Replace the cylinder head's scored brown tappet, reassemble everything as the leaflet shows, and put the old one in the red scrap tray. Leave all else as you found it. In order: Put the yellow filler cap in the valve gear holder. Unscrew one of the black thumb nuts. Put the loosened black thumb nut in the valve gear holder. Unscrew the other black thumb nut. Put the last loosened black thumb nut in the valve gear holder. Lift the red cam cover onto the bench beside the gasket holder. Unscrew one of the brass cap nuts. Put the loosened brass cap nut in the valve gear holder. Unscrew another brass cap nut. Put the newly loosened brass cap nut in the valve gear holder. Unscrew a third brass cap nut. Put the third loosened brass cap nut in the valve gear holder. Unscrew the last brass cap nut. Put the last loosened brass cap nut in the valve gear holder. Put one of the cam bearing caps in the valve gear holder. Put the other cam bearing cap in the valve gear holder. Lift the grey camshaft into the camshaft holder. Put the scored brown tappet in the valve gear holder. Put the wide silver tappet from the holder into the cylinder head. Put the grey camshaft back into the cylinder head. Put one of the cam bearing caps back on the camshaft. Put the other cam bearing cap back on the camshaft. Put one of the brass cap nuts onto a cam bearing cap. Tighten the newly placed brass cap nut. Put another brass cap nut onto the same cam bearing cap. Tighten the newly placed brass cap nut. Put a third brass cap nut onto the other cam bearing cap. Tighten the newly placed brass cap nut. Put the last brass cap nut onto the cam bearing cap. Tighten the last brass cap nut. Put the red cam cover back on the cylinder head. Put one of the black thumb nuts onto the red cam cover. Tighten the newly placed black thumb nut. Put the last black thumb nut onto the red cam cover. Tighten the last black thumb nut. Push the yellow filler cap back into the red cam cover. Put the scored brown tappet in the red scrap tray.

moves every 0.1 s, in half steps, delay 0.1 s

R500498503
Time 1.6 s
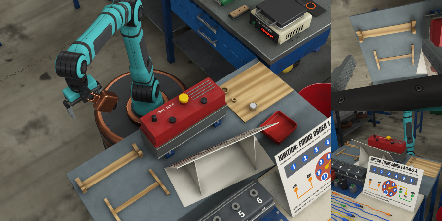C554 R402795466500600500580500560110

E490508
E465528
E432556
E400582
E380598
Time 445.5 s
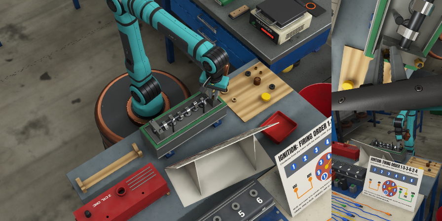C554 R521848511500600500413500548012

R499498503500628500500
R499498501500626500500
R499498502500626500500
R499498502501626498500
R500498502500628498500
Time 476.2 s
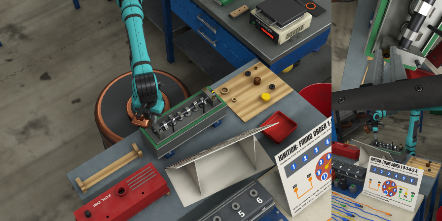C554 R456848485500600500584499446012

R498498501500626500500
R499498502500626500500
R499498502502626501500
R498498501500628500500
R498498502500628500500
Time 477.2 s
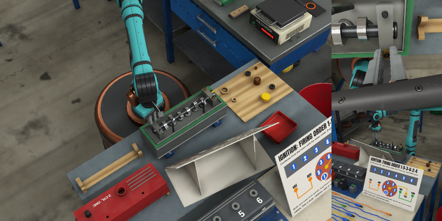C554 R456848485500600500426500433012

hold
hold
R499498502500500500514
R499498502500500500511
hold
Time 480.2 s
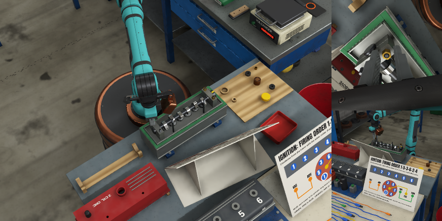C554 R456848485500600500466500594023

R499498502500374500500
R499498502500374500500
R499498501500398500500
R500498503500440500500
hold
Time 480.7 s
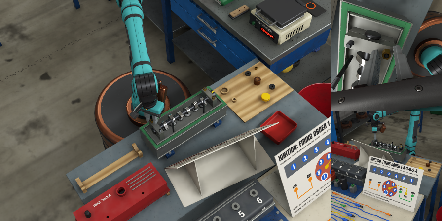C554 R456848485500600500407500537023

hold
R501498502500500500477
hold
hold
hold
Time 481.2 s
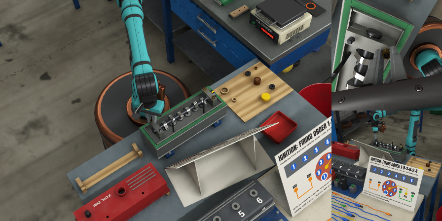C554 R456848485500600500406500535012

R499498503500524500500
R499498503500566500500
R499498503500604500500
R498498501500622500500
R498498501500626500500
R499498502500626500500
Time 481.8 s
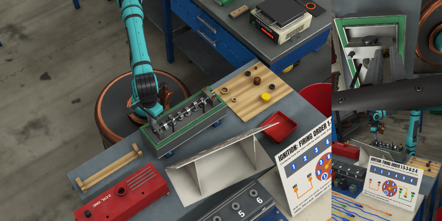C554 R456848485500600500446500584012

R499498502500626500500
R499498502500628500500
R500498502500628500500
R498498502500628500500
R499498503500626500500
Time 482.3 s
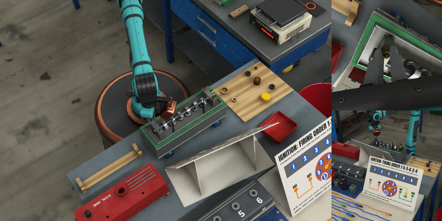C554 R456848485500600500533500594012

R498498501500626500500
R499498501500626500500
R499498502500628500500
R499498502500628500500
R500498502500626500500
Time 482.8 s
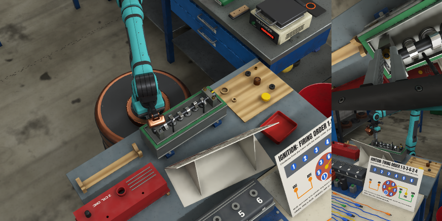C554 R456848485500600500599500513012

R498498502500626500500
R498498502500626500500
R498498501500628500500
R498498501500628500500
R499498501500626500500
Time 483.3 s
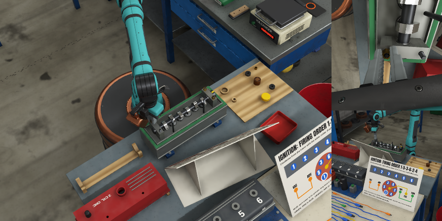C554 R456848485500600500571500430012

R499498502500626500500
R499498502500626500500
R500498502500628500500
R498498502500628500500
R498498502500626500500
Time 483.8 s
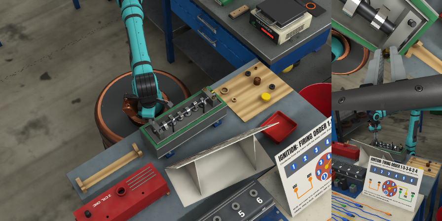C554 R456848485500600500479500402012

R498498501500602500500
R498498501500560500500
hold
hold
hold
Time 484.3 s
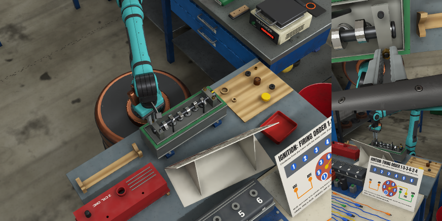C554 R456848485500600500423500436012

R499498502500500500514
R499498502500500500511
hold
R500498503500498500500
R500498503500492500500
